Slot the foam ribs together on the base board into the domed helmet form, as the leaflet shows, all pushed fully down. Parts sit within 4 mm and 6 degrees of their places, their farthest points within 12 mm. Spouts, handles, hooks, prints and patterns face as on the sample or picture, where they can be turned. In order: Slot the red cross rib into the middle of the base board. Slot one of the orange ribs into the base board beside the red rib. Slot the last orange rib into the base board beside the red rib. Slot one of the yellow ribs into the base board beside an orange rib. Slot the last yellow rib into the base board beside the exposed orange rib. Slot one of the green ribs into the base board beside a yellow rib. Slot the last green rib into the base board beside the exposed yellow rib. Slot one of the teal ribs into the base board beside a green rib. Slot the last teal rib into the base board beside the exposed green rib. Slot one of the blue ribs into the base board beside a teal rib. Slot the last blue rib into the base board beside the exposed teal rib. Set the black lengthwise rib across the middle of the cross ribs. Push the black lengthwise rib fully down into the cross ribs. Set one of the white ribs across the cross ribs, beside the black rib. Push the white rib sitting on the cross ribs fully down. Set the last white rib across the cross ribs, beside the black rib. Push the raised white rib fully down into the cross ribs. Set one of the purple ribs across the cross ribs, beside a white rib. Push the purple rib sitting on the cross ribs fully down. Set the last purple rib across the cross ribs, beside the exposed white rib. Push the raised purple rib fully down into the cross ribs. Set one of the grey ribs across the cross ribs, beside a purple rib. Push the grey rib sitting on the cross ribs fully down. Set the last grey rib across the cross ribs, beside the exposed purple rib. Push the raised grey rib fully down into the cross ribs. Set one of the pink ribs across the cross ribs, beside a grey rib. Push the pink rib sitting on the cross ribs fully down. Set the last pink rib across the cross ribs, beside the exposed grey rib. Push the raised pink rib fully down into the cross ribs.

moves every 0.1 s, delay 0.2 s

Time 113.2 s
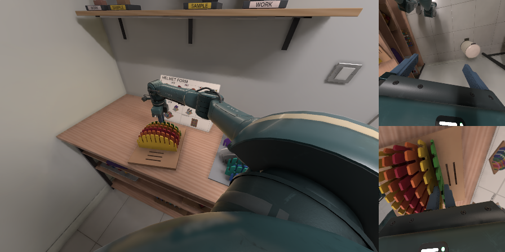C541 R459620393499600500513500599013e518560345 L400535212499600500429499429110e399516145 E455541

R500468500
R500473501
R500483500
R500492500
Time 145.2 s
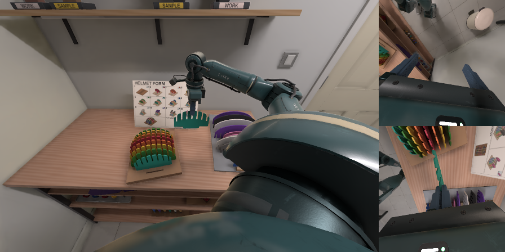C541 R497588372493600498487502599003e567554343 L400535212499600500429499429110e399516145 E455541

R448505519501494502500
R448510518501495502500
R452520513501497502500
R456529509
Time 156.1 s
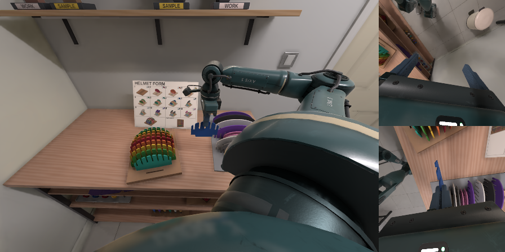C541 R512592359495600498494502600003e584548333 L400535212499600500429499429110e399516145 E455541

R454501531501494502500
R454501532501494502500e446515519
R454501532501495502500e449503516
R454501532501495502500
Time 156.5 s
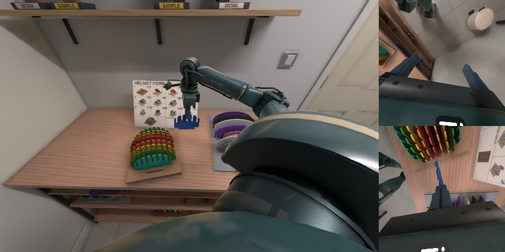C541 R492592372492600497485502599003e561560343 L400535212499600500429500429110e399516145 E455541

R453505531501495502500
R454510528501495502500
R455520521
R457529514
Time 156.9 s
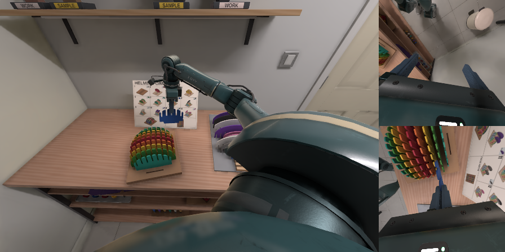C541 R472593384490599496478502598003e539560347 L400535212499600500429499429110e399516145 E455541

R459536508
R463538505
R469538504
R476534503502500500500
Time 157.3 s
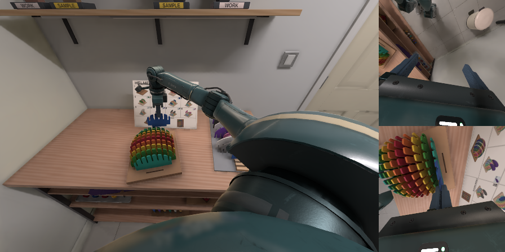C541 R454607388490599495478502597003e520561345 L400535212499600500429499429110e399516145 E455541

R485527503
R493520502
R499512501
R500506500
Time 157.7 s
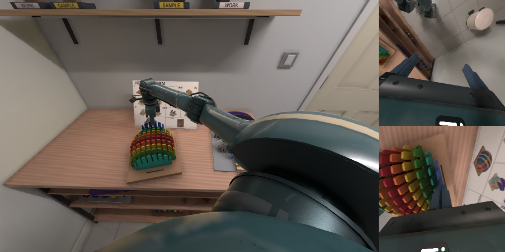C541 R447619388490599497478501597003e510563341 L400535212499600500429499429110e399516145 E455541

R500503501
hold
hold
hold
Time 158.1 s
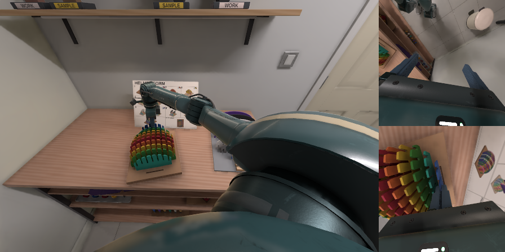C541 R447620388490599497478501597003e510564341 L400535212499600500429499429110e399516145 E455541

hold
Re502494502
Re503490504
Re503489504
Re501489504
R500499501
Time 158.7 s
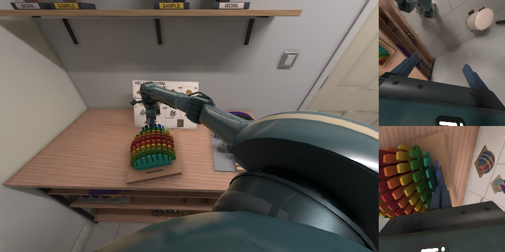C541 R447621388490599497478500597003e510561342 L400535212499600500429499429110e399516145 E455541

Re501490502
Re500487503
hold
Re500493501
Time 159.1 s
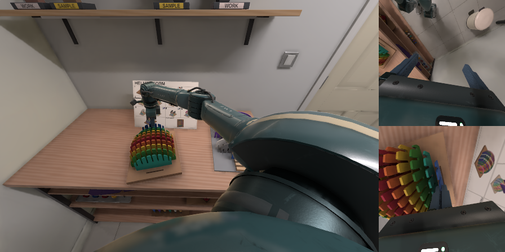C541 R447621388490599497478501597003e511556343 L400535212499600500429499429110e399516145 E455541

hold
hold
R500500500
hold
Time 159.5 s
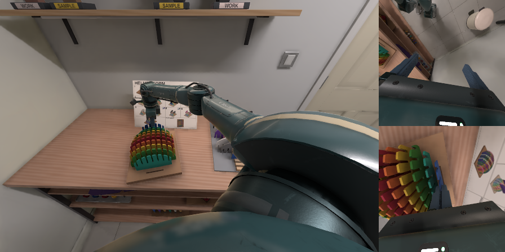C541 R447621388490599497478501597003e511554343 L400535212499600500429500429110e399516145 E455541

hold
R499504500
R498508500
R499509500
R500507500
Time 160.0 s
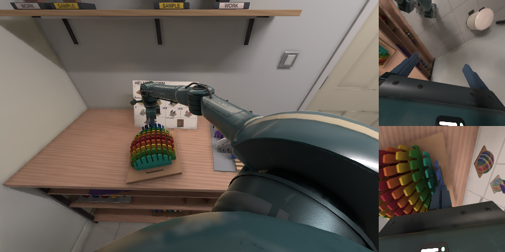C541 R446622389490599497478501598003e509555343 L400535212499600500429499429110e399516145 E455541

R501506501501500499500
R501506501501500497500
R499508500501500495500
R496509499501500494500
